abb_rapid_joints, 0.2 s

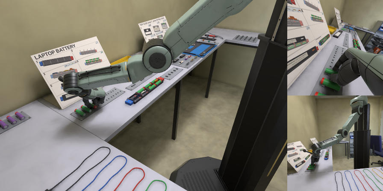R joints 11 40 37 -41 -89 139, 658 -273 783, 23 -26 -94, -74 -67 0, 3, tips 20 40 149, 21 71 150, 8 52 86, -13 48 76. Torso joints 673. Base. Camera 509 555 1334, -13 -84 -54, -99 16 -2
MoveAbsJ [11.0,40.2,37.2,-40.5,-88.6,139.1], vmax, fine, tool0;
g_MoveTo 2.9;
Set_thumb [20.0,40.0,148.6];
Set_index [21.4,71.5,149.7];
Set_middle [8.3,52.4,85.7];
Set_ring [-13.4,48.1,76.1];
Set_torso [673.2];
Set_base [0.0,0.0,0.0];

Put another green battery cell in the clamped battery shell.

MoveAbsJ [11.0,39.5,39.5,-40.6,-90.0,137.9], vmax, fine, tool0;
g_MoveTo 0.0;
Set_thumb [20.9,54.4,144.1];
Set_index [23.3,58.5,145.9];
Set_middle [8.3,52.4,81.7];
Set_ring [-13.4,48.1,73.1];
